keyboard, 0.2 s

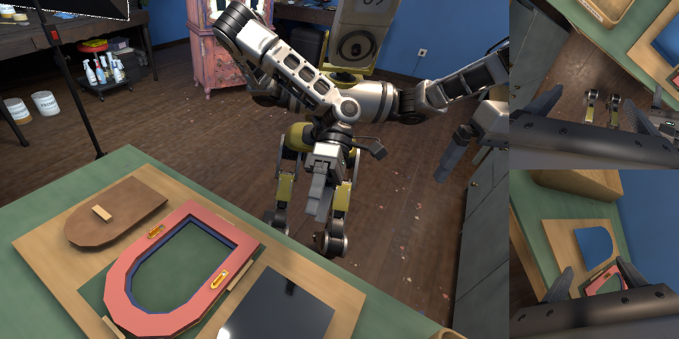R 133 375 324, -27 60 -76, -43 -78 -46, 78. L 374 266 309, 0 100 0, -98 0 19, 110. Base. Camera 1333, 3 64 77, 100 -4 0

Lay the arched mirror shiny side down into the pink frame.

R> d1 f16 s17 k6 e1 j5
